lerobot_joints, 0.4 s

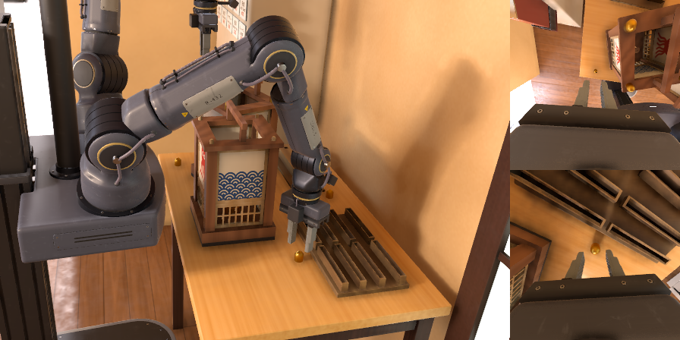R joints 4 54 0 99 -40 32 1, 477 -203 52, 0 0 -100, 50 -87 0, 40. L joints -43 9 -66 97 -10 71 -20, 382 384 364, 1 0 -100, 0 -100 0, 20. Torso joints 549. Base. Camera -10 -1144 756, 32 84 -44, 94 -32 6
{"right_j1.pos": 4.0, "right_j2.pos": 54.0, "right_j3.pos": -0.2, "right_j4.pos": 98.7, "right_j5.pos": -40.1, "right_j6.pos": 32.0, "right_j7.pos": 1.2, "right_grip.pos": 37, "left_j1.pos": -42.8, "left_j2.pos": 9.2, "left_j3.pos": -66.4, "left_j4.pos": 97.0, "left_j5.pos": -10.5, "left_j6.pos": 71.1, "left_j7.pos": -20.1, "left_grip.pos": 19, "t1.pos": 549.3, "forward.pos": 0.0, "left.pos": 0.0, "turn_left.pos": 0.0}

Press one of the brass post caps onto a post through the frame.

{"right_j1.pos": 4.2, "right_j2.pos": 57.7, "right_j3.pos": -1.6, "right_j4.pos": 97.2, "right_j5.pos": -40.8, "right_j6.pos": 29.4, "right_j7.pos": 2.2, "right_grip.pos": 37, "left_j1.pos": -42.8, "left_j2.pos": 9.2, "left_j3.pos": -66.4, "left_j4.pos": 97.0, "left_j5.pos": -10.5, "left_j6.pos": 71.2, "left_j7.pos": -20.1, "left_grip.pos": 19, "t1.pos": 549.3, "forward.pos": 0.2, "left.pos": 0.0, "turn_left.pos": 0.0}
